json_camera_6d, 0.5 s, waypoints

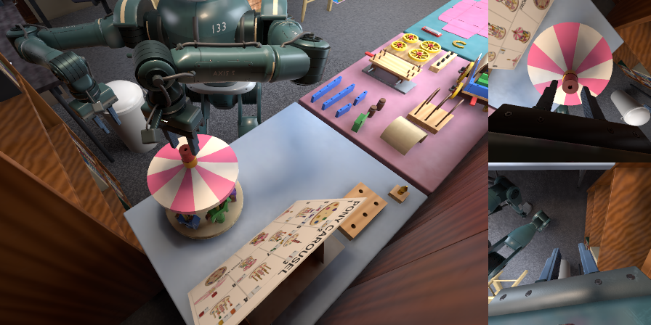R -419 -118 782, 5 55 83, -61 68 -41, 35. L -137 -38 571, 3 56 83, -92 -32 25, 45. Base. Camera 750, -3 -56 -83
{"right": {"position": [-0.419, -0.118, 0.782], "rotation": [0.793, 0.488, -0.365, -0.608, 0.678, -0.413], "gripper": 0.035}, "left": {"position": [-0.137, -0.038, 0.571], "rotation": [-0.399, 0.769, -0.500, -0.917, -0.315, 0.246], "gripper": 0.045}, "base": [0.000, 0.000, 0.000]}

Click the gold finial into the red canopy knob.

{"right": {"position": [-0.419, -0.118, 0.782], "rotation": [0.793, 0.488, -0.365, -0.608, 0.678, -0.413], "gripper": 0.035}, "left": {"position": [-0.049, -0.025, 0.545], "rotation": [-0.124, 0.826, -0.550, -0.992, -0.086, 0.095], "gripper": 0.040}, "base": [0.000, 0.000, 0.000]}
